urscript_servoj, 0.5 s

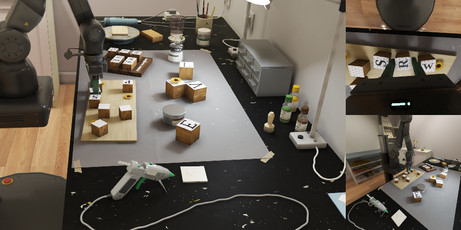R joints -14 33 128 0 19 5, 332 0 42, 0 0 -100, -15 99 0, 46. Torso joints 416. Base. Camera 371 -1443 764, 15 86 -49, 99 -15 5
servoj([-0.2430, 0.5779, 2.2305, 0.0018, 0.3353, 0.0945])
rq_move(148)
set_torso([0.416])
set_base([0.000, 0.000, 0.0000])

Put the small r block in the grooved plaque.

servoj([-0.2429, 0.5844, 2.2297, 0.0018, 0.3298, 0.0942])
rq_move(183)
